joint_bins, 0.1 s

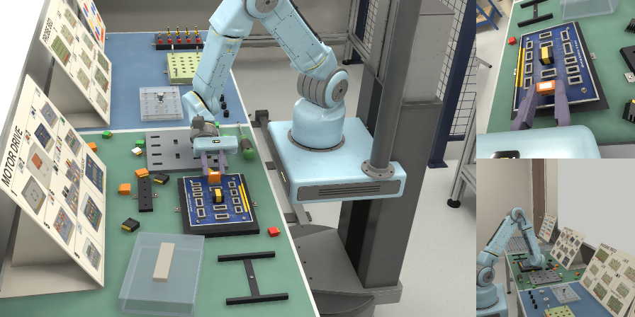R joints -35 36 -23 134 77 85 -8, 411 275 48, 0 88 -47, 100 -1 0, 27. Torso joints 420. Base. Camera 562 1447 852, -16 -83 -54, -99 16 4

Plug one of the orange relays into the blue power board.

128 128 128 128 128 128 128 130 128 128 128 128
